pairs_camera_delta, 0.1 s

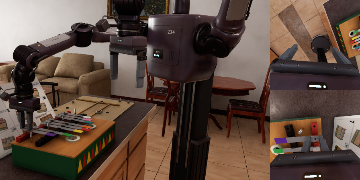R -435 146 989, -5 97 24, -95 -12 29, 26. L -25 -31 704, -5 97 24, -63 -21 75, 110. Base. Camera 548, 5 -97 -24

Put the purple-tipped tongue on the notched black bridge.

R: position x=-1 y=+2 z=+1 grip=-26 | L: position x=+0 y=+0 z=+0 | base forward=+0 left=+0 turn_left=+0.0
